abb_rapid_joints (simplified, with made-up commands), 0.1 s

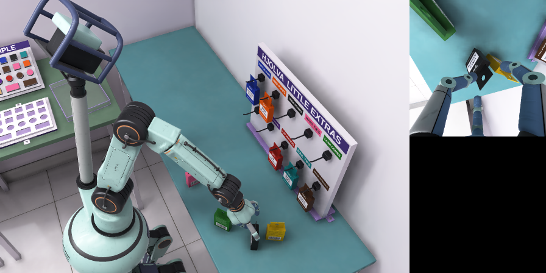R joints 40 6 118 21 30 -26, 362 -288 944, 30 -16 -94, 82 -46 34, 63, tips 0 -10 147, 47 27 147, -47 27 147. Torso joints 185. Base. Camera -35 -839 2231, 26 59 -76, 91 -42 -2
MoveAbsJ [40.3,5.6,118.1,21.1,30.2,-26.0], v10, fine, tool0;
g_MoveTo 63.2;
Set_thumb [0.0,-9.9,146.5];
Set_index [47.5,26.9,146.6];
Set_middle [-47.3,26.8,146.7];
Set_torso [184.8];
Set_base [0.0,0.0,0.0];

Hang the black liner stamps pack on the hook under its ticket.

MoveAbsJ [40.1,7.6,119.1,23.1,27.3,-28.1], v150, fine, tool0;
g_MoveTo 62.7;
Set_index [47.7,26.4,146.9];
Set_middle [-47.5,26.6,147.0];
Set_base [0.1,0.0,0.0];
